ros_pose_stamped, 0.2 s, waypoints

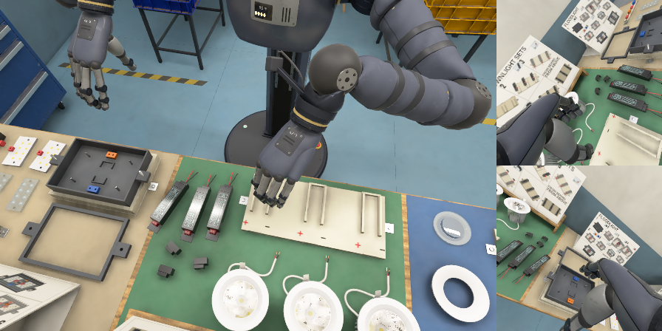R 474 -239 267, 0 0 -100, 100 0 0, 96, tips 15 -12 123, 21 106 124, 4 106 125, -13 107 122, -28 104 102. L 555 141 208, 2 5 -100, -90 43 0, 55, tips 15 -12 124, 21 -81 126, 4 -83 125, -12 -83 122, -27 -85 109. Camera 805 194 698, -46 -20 -86, -34 94 -4
right_pose: {position: {x: 0.4735, y: -0.2393, z: 0.2666}, orientation: {x: -0.708, y: -0.707, z: 0.000, w: 0.000}}
right_gripper: {position: 0.0960}
right_thumb: {thumb_x: 0.0149, thumb_y: -0.0120, thumb_z: 0.1231}
right_index: {index_x: 0.0211, index_y: 0.1056, index_z: 0.1242}
right_middle: {middle_x: 0.0039, middle_y: 0.1063, middle_z: 0.1253}
right_ring: {ring_x: -0.0126, ring_y: 0.1067, ring_z: 0.1216}
right_little: {little_x: -0.0282, little_y: 0.1043, little_z: 0.1022}
left_pose: {position: {x: 0.5546, y: 0.1408, z: 0.2084}, orientation: {x: -0.531, y: 0.847, z: 0.018, w: 0.024}}
left_gripper: {position: 0.0551}
left_thumb: {thumb_x: 0.0152, thumb_y: -0.0121, thumb_z: 0.1244}
left_index: {index_x: 0.0209, index_y: -0.0813, index_z: 0.1256}
left_middle: {middle_x: 0.0041, middle_y: -0.0830, middle_z: 0.1254}
left_ring: {ring_x: -0.0124, ring_y: -0.0833, ring_z: 0.1216}
left_little: {little_x: -0.0274, little_y: -0.0852, little_z: 0.1093}

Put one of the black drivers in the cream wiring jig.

right_pose: {position: {x: 0.4732, y: -0.2391, z: 0.2669}, orientation: {x: -0.707, y: -0.707, z: 0.000, w: 0.000}}
left_pose: {position: {x: 0.5639, y: 0.0924, z: 0.1913}, orientation: {x: -0.432, y: 0.901, z: 0.018, w: 0.037}}
left_gripper: {position: 0.0474}
left_thumb: {thumb_x: 0.0152, thumb_y: -0.0221, thumb_z: 0.1235}
left_index: {index_x: 0.0209, index_y: -0.0773, index_z: 0.1246}
left_middle: {middle_x: 0.0041, middle_y: -0.0810, middle_z: 0.1243}
left_ring: {ring_x: -0.0124, ring_y: -0.0783, ring_z: 0.1216}
left_little: {little_x: -0.0274, little_y: -0.0802, little_z: 0.1093}
